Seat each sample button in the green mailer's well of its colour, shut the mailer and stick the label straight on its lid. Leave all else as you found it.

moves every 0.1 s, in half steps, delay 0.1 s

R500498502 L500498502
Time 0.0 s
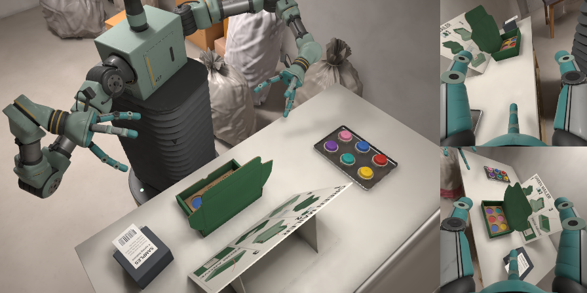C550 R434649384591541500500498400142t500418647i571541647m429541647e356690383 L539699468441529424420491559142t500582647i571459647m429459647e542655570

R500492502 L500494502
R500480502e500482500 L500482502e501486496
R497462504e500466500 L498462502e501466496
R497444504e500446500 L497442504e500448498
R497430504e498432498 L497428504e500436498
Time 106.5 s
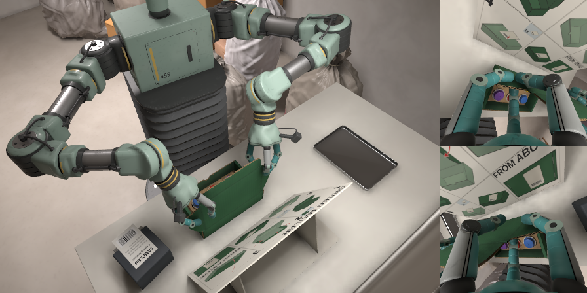C550 R478691352545588487417547529032t500476647i521512647m479512647e382641371 L521691386502588453507453412014t500516643i513495642m488492643e571629461

R497498504502508498500 L497498505499490504500i511491504m490495504
R495498505509518498500i499500500 L496498507500482510500i502498500m498499500
R492498507515530497500 L498498510499470516500i498501499m502501499
R491496506520538494500 L498498510500462520500i496503498
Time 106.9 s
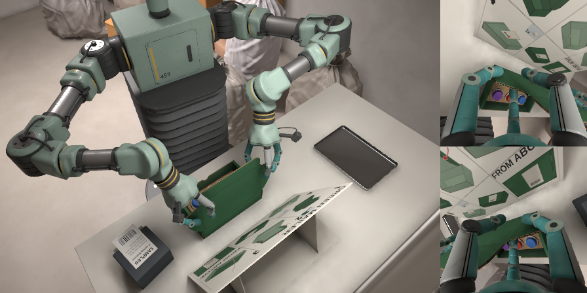C550 R478691352545588486418547534033t500476647i521512647m479513647e382641371 L521691386502588453513453413037t500524646i525486648m476487648e571629461

R493496505522544494500m501499500 L498496510499456522500i496502499m502501499
R493496505522546492500m501498499 L498496510499454524500i496502499
R492498507524548493500m501496499 L498496510499452524500i496501499
R492498507524548493500m502495499 L496496509497452524500i495500499m501501499
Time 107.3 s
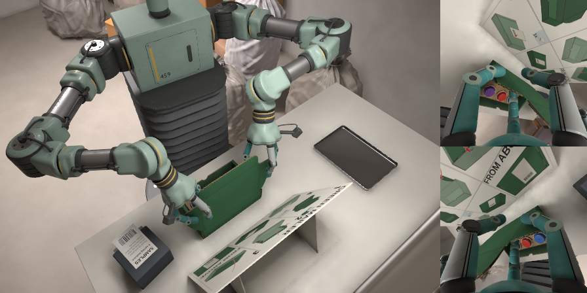C550 R477691353545588486430544556034t500476647i522510647m478516647e381642371 L521691387502588453537456418034t500524646i523489647m478487647e572632461

R494496509524548493500i498503500m502494499 L496496509497452524500
R494496509524548491500m502493499 L494496509497452526500i495498499m502503499
R496496509524548491500i498504500m501492498 L492498509499452526500i494497499m502504499
R496496509524548491500i498505500m501492498 L490496508499452526500m502505499e499516496
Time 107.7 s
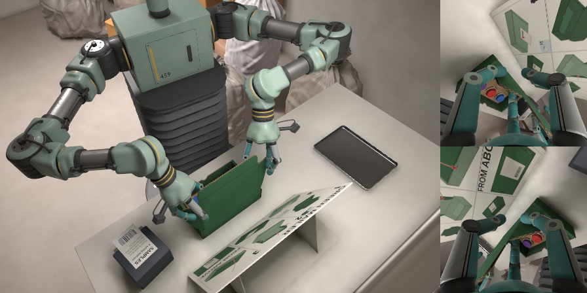C550 R476691354545588486448538577033t500476647i521510647m480515647e380644371 L521690388502588453562462431034t500524646i522491646m478485647e573635461

R498498512524548493500m500492498 L489498506499452526500m502505499
R499496514524548493500m499491499 L487496505499452524500i495496500m502505499
R503498517524548493500i498506500m498491499 L483496503499454524500i495496500
R508496520522546492500i498508500 L478496499497456524500i495496500
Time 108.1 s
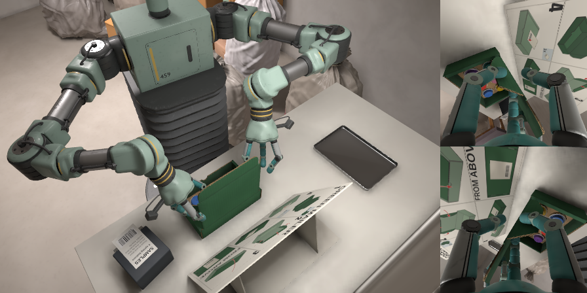C550 R475691355545588487471529591031t500476647i521508646m482514646e379646371 L519691389502588453582471450030t500524646i520490646m481489646e573637461

R521496527518536493500m497490499 L471498490498466520500i496496499m499502500
R530496533513526495500i499510501m496490499 L465498481497476514500m499499500
R533496529i499511502m495490500 L466498479m499497500
R528496524i499511502m494491500 L471498482i495495499
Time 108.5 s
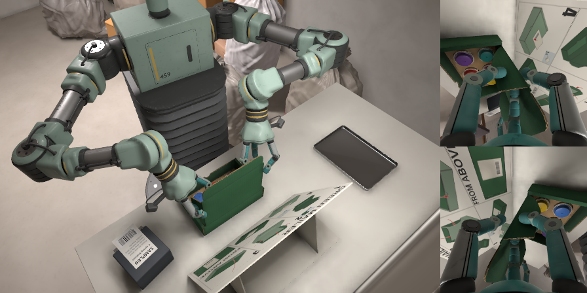C550 R478691358545588486489521597030t500476647i522508646m482511646e381648371 L516690388502588453592480466031t500524646i521489647m480490646e571640458

R519496516i497511501 L482498488
Ri496509500 L489496494500500500500m499499501
R503496507i496507499m496497500 L496496501i497500500
R496494501 L502494509t500498500
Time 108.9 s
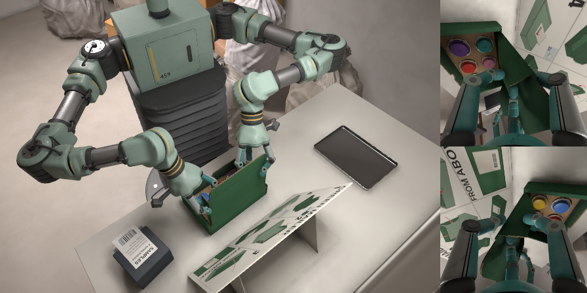C550 R480691360545588486491519598033t500476647i522516647m479505645e384648370 L513690386502588453593481468033t500525647i518484646m479488646e569640455

R477488493i496503499m497502501 L514488521i498501500
R459478483i496502499m498503501e462486506 L527478536t500497500
R443450480i496501499m500504501e451466508 L535450550i498502499
R437426487500498500500i496500499m503505501 L533420556500502498500i499503499
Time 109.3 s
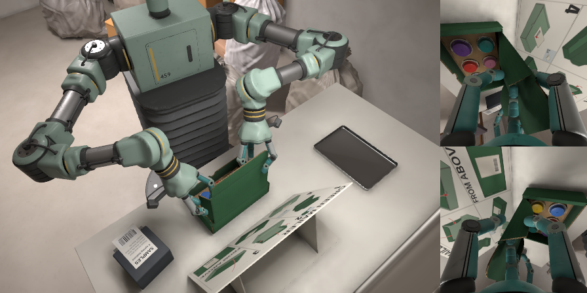C550 R477689359545588487491519598036t500476647i519519647m475508647e382648371 L515689388502588453592481467034t500524647i518483647m479488647e570640457

R435422509504486501500i497499499m504501499 L521392545506508493500t500498499
R437438536508474502500i498498499m505501499 L505378526511516486500t500499499i501505499
R447474560514462503500 L486388499517526477500t500501500i503503500
R456508575516454503500i503495501 L472410476520532472500
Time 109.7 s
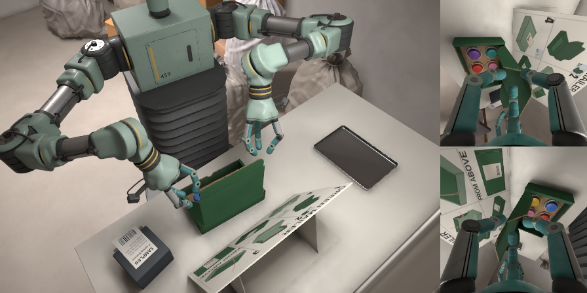C550 R467679360546589492484518597033t500476647i517517646m478511647e373641373 L519674395503589455590478463030t500522646i518487646m479488647e573630463

R470544588518452504500i504495501 L461438459523536470500
R480570594518452504500 L457460450523536468500
R496594599516456503500 L454476446521536468500
R506610597514460503500 L452486445521536470500
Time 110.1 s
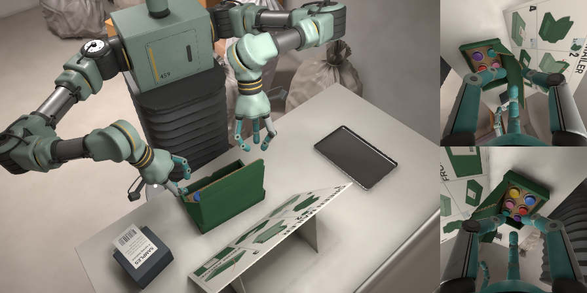C550 R462685374544589511460509591032t500476647i520512647m479512647e368644374 L513664389511593465577470444032t500524647i520488646m479488647e564616455

R513620595512466502500 L457492450518532473500
R517620587512470502500 L463494460515528477500
R516604573510476502500 L475496472510520484500
R512580558506482501500 L485496485506512489500
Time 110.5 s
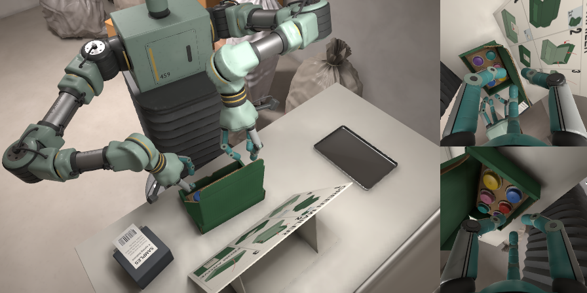C550 R464704388539589524444502583032t500476647i521512647m479512647e370654374 L507663381519594472561466429032t500524647i520488646m479488647e550609445

R508550539504488501500
hold
hold
hold
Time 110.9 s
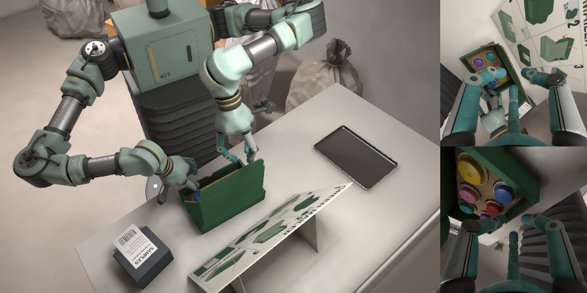C550 R465712393537588529438500579032t500476647i521512647m479512647e373660374 L506663379521594473558466426032t500524647i520488646m479488647e546607442

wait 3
L501498504
R503496505 L503498505
hold
hold
R502498502
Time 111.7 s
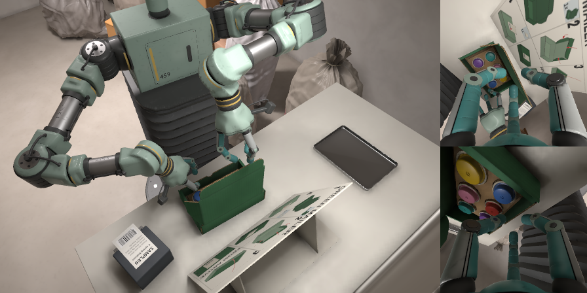C550 R465712394537588529438500579032t500476647i521512647m479512647e374661374 L506663379521594473558466426032t500524647i520488646m479488647e546607442

hold
hold
R506498511500506500500 L504498503500506500500
R510496519500512500500 L505498503500512500500
R516496524500516500500 L507498504500514500500
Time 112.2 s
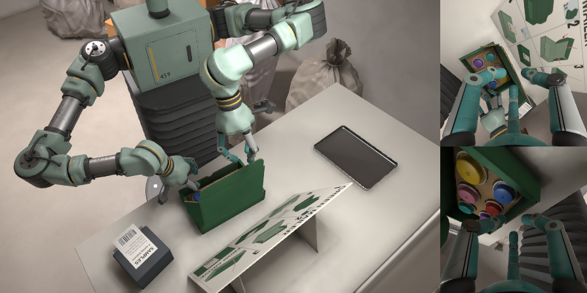C550 R466712394537588529439500579032t500476647i521512647m479512647e374661374 L506663379521594473557466425032t500524647i520488646m479488647e546607442

R514496521498514500500 L507496504500514500500
R513498517498512500500 L506496501500512500500
R508498512
hold
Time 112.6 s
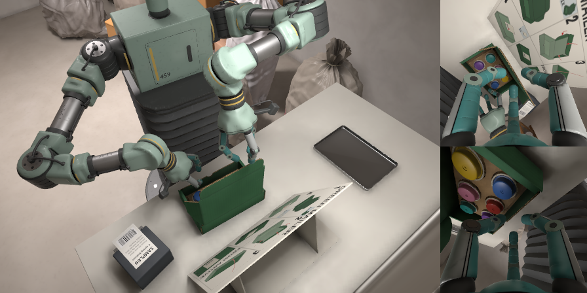C550 R468712397539588526445500584032t500476647i521512647m479512647e375662374 L507663379519594472551466421032t500524647i520488646m479488647e548608443

R503498505500502500500 L502498502
L502498502498502502500
hold
hold
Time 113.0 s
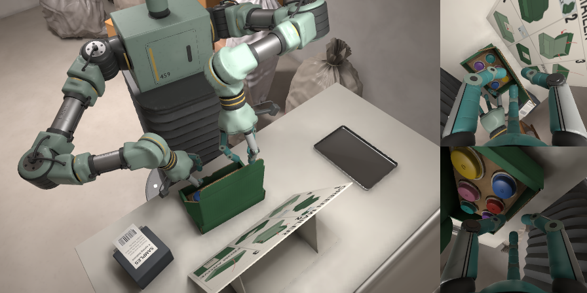C550 R468712397540588525446500584032t500476647i521512647m479512647e375662374 L507663379518594471550466420032t500524647i520488646m479488647e548608444

L501498504500500500500
hold
hold
R501514504500502500500t500504500i496498500m504498500 L501516496500502500500t500497500i498501501m503502500
R501530504500504500500t500505500i496497500 L502536490t500491497i491505496m511507495
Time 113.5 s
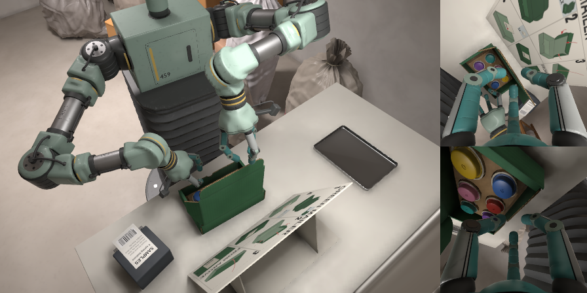C550 R468712397540588525446500584032t500476647i521512647m479512647e375662374 L507663379518594471550466420032t500524647i520488646m479488647e549608444

R501544504500506500500t500505500i496497500m504498500 L504552491500504500500t500497500i498501500m503502500
R502544502t500505498i494496497m506497497 L503554495t500491496i488507494m512507494
R502532502t500514494i483490491m517490491 L502540500t500503501i503498502m497498502
Rt500505498i494497497m505497497 Li503498502
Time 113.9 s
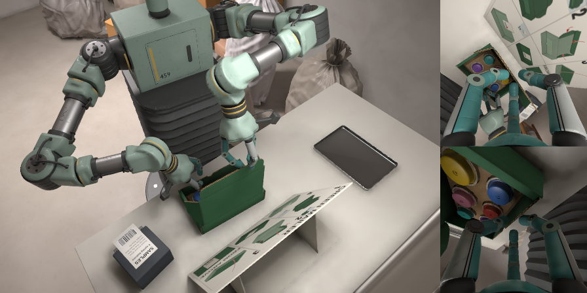C550 R468718397540588524448500586021t500482646i516509646m484510646e375666375 L507670378518594471549466419018t500517645i515491645m486492645e549612442

Rt500508497i489494495m510494495
R499500504t500493503i509505505m491505505 Lt500502501
Rt500492504i511506506m489506506
Rt500491504m491505505
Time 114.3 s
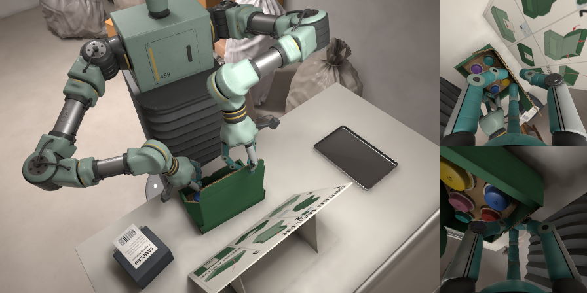C550 R468720397540588524449500586004t500488644i507505643m492505642e375667375 L507673378518594471548466419024t500520646i517490646m483490646e550614442

Rt500501502i500499502m501499502 Lt500496500i497502500m503502500
Rt500506500i495497500 Lt500495500i496502500m504502500
R502496500t500508499i493496499m505497500 Li496503500m504502500
Rt500508499i493496499m506497499 Lt500495500i496503500m504502500
